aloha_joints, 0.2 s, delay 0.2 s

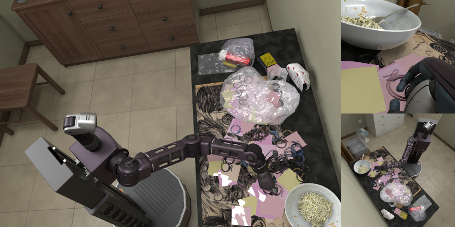R joints 64 9 69 64 95 66 -97, 468 -593 6, 30 -30 -91, -71 -70 0, 6, tips 14 26 91, 15 52 91, 6 37 62, -8 34 55, -18 33 50. Torso joints 503. Camera 94 -759 1375, 21 49 -84, 69 -69 -23
[1.114, 0.155, 1.209, 1.117, 1.657, 1.148, -1.698, 0.07, 0.014, 0.026, 0.091, 0.015, 0.052, 0.091, 0.006, 0.037, 0.062, -0.008, 0.034, 0.055, -0.018, 0.033, 0.050, 0.503]

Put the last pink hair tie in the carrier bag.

[1.115, 0.154, 1.209, 1.118, 1.658, 1.148, -1.700, 0.00, 0.014, 0.031, 0.091, 0.015, 0.046, 0.092, 0.006, 0.037, 0.062, -0.008, 0.034, 0.056, -0.018, 0.033, 0.050, 0.503]
